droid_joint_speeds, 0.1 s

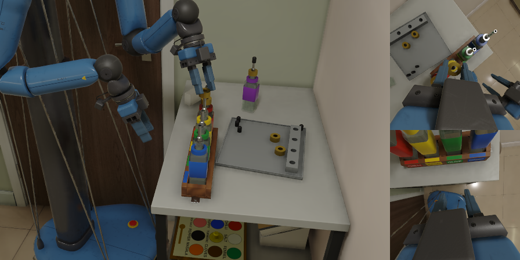R joints -21 -33 135 -1 -76 2, 311 -131 130, 40 14 -91, 32 -95 0, 45. L joints -31 4 125 3 -100 -5, 451 -20 247, 39 -29 -87, -61 -80 0, 32. Torso joints 825. Base. Camera 771 -1067 807, -26 80 -54, 94 33 2

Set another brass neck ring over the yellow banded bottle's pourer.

[-0.02, 0.00, 0.00, -0.01, 0.00, 0.02, 0.52, 0.02, -0.08, -0.09, 0.01, 0.18, -0.03, 0.78, 0.000, 0.000, 0.000, 0.00]
